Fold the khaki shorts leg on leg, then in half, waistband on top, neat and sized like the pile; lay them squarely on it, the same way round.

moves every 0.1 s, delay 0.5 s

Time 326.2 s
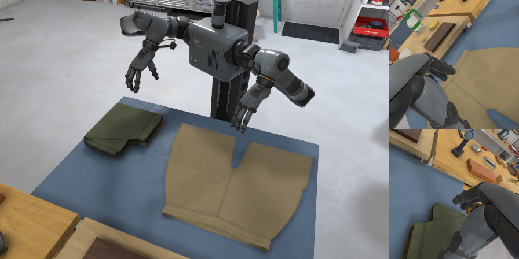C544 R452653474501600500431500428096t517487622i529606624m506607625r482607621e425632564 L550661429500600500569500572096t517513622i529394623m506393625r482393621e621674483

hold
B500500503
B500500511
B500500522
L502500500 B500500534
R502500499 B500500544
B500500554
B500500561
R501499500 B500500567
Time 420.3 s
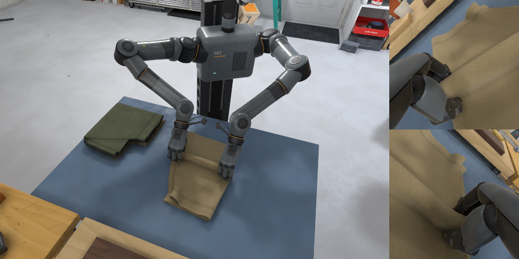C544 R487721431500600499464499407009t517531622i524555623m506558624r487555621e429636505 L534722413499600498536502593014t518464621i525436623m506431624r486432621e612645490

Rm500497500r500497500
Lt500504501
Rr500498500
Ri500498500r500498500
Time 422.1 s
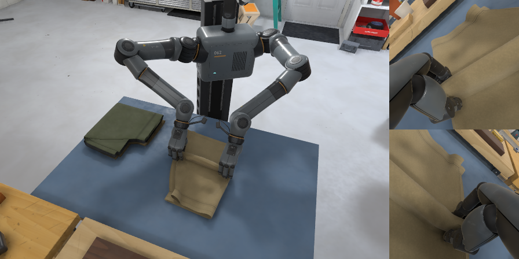C544 R487721431500600499464499407003t516532623i524550625m506552625r487549621e429636505 L535721413499600498536502593005t517462621i525441624m506439624r486442622e612645490

Rm500485492 Lt505467483
R499505501
L501504500m500512495
hold
Lr500503499
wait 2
R499500500 L501500500i498523490
R499495500 L500495500
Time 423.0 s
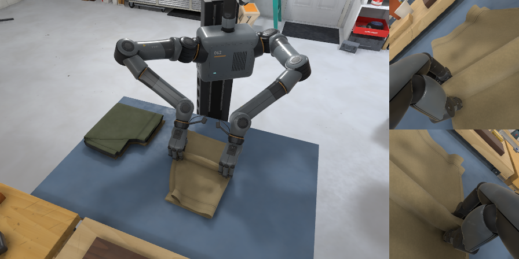C544 R487721432500600499464499407003t516531623i524550625m506552626r487549621e429636505 L535721413499600498536502593004t517462621i525442624m506440624r487444622e612645490

R499491500 L500490499m500512495
R499487501m500485492 L500486499t506466482m500512495r500503499
R499483501 L501483500
R500482500 L501482500t506465482r500503500
R500482499 L501481500i498523489m500512494
R500481499 L500481500501500499500i498524489r500503499e500487502
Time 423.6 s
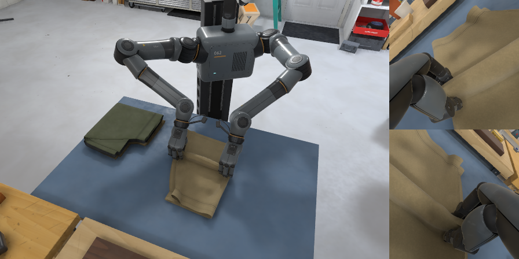C544 R487719431500600500464500407003t516531623i524550625m506552625r487548621e429635506 L535719413499600499536502593004t517462622i524442624m506442624r487445621e613644490

R500480500 L500479500m500513494e499485502
R499478500 L500478500t506465481r500503499e501486503
R499477500 L501477500e501486503
R500477500 L501476500e501487503
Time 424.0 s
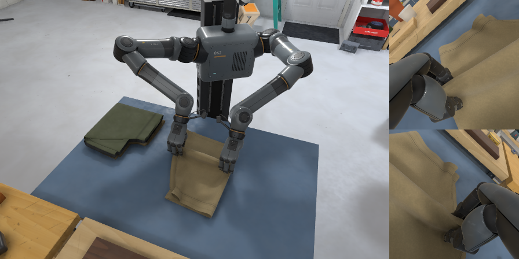C544 R487711431500600500463500407003t516531623i524550625m506551626r487548621e428633509 L535712413499600499536502593003t517462622i524442625m506442624r487446622e614640491

R500476500501500500500 L500475500r500503499
R500477500 L500477500
R500486500 L500486500
R500495500 L501495500
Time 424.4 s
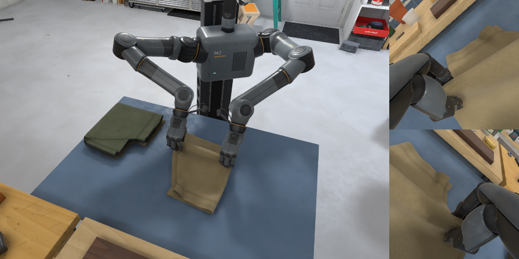C544 R487701431500600500464500407003t516531623i524550625m506551626r487548621e428631511 L535701413500600499536501593003t517462622i524442625m506443624r487447622e614634492

hold
L500500500
hold
hold
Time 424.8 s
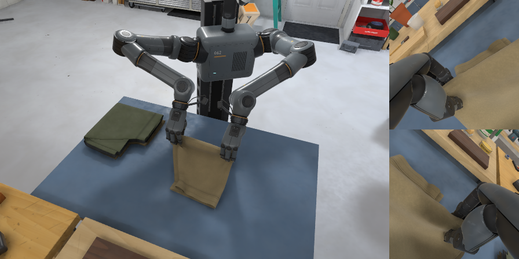C544 R487693431500600500464500407003t516531623i524550625m506551626r487548621e427629513 L535694413500600499536501593003t517462622i524442625m506443624r487447622e614630493

hold
hold
hold
R500490498 L500490500501500500500
